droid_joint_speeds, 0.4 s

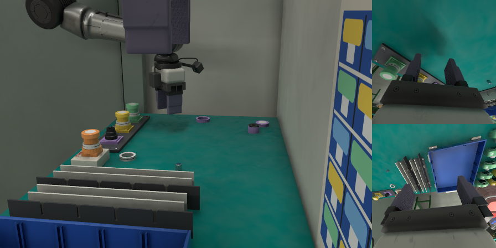R joints 28 46 -50 121 50 -98 57, 385 -229 280, 0 0 -100, 0 -100 0, 94. L joints -19 22 -3 101 20 -80 44, 271 343 64, 0 0 -100, 60 -80 0, 53. Torso joints 604. Base. Camera 467 -595 302, -15 95 -29, 99 16 -1

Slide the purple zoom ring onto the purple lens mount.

[0.00, 0.00, 0.00, 0.00, 0.00, 0.00, 0.00, 0.00, 0.44, 0.15, 0.06, -0.67, 0.24, 0.17, -0.33, 0.43, 0.000, 0.000, 0.000, 0.000]
